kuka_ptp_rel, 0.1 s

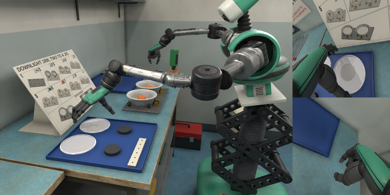R joints 127 70 -113 105 68 -62 52, 595 -336 901, 1 -1 -100, 98 -18 1, 18, tips 15 23 124, 15 70 126, 6 44 75, -10 40 66, -21 39 59. L joints 83 56 -65 73 48 -71 54, 673 442 835, 0 0 -100, -82 -58 0, 96, tips 14 28 113, 21 -122 114, 4 -122 115, -13 -123 112, -29 -119 90. Torso joints 160. Base. Camera 279 1169 1229, 22 -91 -36, -97 -24 0

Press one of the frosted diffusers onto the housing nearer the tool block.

R: PTP_REL {A1 0.01, A2 0.05, A3 0.00, A4 0.03, A5 0.00, A6 0.01, A7 -0.02}
R: GRIP(18.2)
L: PTP_REL {A1 -0.78, A2 -0.24, A3 -0.10, A4 -0.41, A5 -0.38, A6 0.89, A7 0.33}
